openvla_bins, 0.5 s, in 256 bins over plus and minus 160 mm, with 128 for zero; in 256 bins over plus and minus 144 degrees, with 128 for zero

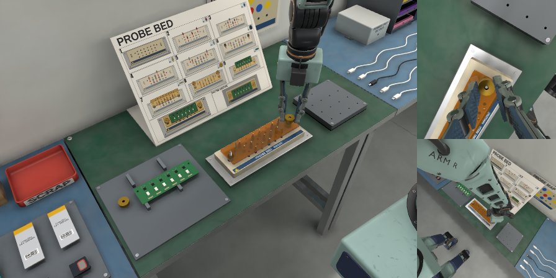R 215 -66 896, 5 69 72, 98 12 -18, 25. Base. Camera 690, -5 -69 -72

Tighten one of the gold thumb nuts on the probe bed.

128 128 129 131 166 167 31 128 128 128
